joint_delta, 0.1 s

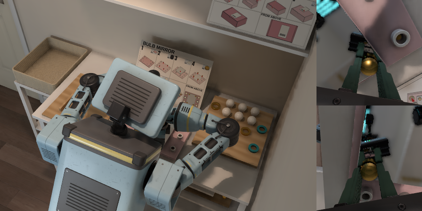R joints 135 29 -96 126 -82 85 165, 381 -84 59, 0 -1 -100, 93 36 -1, 27. L joints 125 16 -86 81 89 -94 -166, 569 46 57, 1 0 -100, 78 63 0, 27. Torso joints 285. Base. Camera -596 -493 1470, 62 27 -74, 42 -91 2

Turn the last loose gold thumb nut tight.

R500500500500500500500511 L501500501500501498500511 B500500500
